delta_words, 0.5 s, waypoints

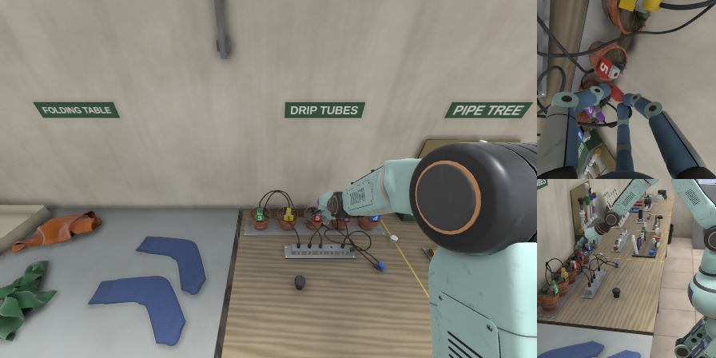R 216 533 577, 1 68 73, 8 -73 68, 18, tips 0 -34 147, 2 1 148, -15 1 148. Base. Camera 1550, 0 58 82, 100 0 0

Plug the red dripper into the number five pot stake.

R left 6 down 17 away 36 tipaway 5 ccw 3 tipright 3 close 1t500499499i489496496m510501497 B500500500
